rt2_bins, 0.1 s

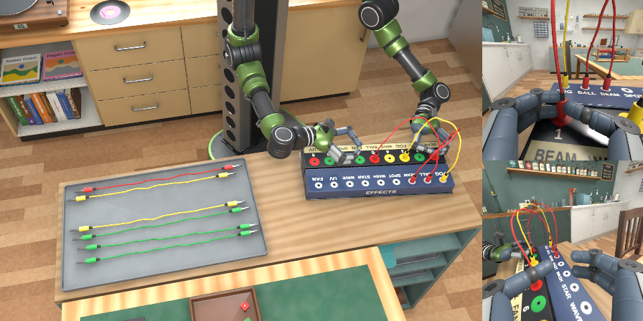R 528 -178 166, 86 49 -14, 49 -87 3, 22, tips 0 -21 130, 12 19 130, -12 19 130. L 664 61 64, 82 -56 -10, -57 -82 -7, 3, tips 0 9 124, 12 -11 130, -12 -12 130. Base. Camera 922 -993 1269, -44 39 -81, 67 74 0

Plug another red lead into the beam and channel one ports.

0 128 128 128 128 128 128 210 128 128 128 128 128 128 128 128 128 127 128 128 128 127 128 255 128 128 128 128 128 128 128 128 128 128 128 128
